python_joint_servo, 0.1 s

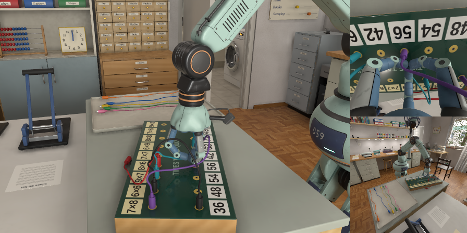R joints -8 44 86 -2 43 -31, 559 83 64, 1 0 -100, 76 65 1, 4, tips 0 -10 133, 9 5 133, -9 5 133. Torso joints 302. Base. Camera 759 701 436, -24 -90 -37, -97 26 0
arm.servo_j([-0.145, 0.774, 1.508, -0.028, 0.745, -0.538])
arm.gripper.move(0.004)
arm.move_thumb(0.000, -0.010, 0.133)
arm.move_index(0.009, 0.005, 0.133)
arm.move_middle(-0.009, 0.005, 0.133)
torso.move(0.302)
base.move(0.000, 0.000, 0.000)

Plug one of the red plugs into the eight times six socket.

arm.servo_j([-0.132, 0.778, 1.508, -0.026, 0.740, -0.565])
arm.gripper.move(0.006)
arm.move_thumb(0.000, -0.014, 0.135)
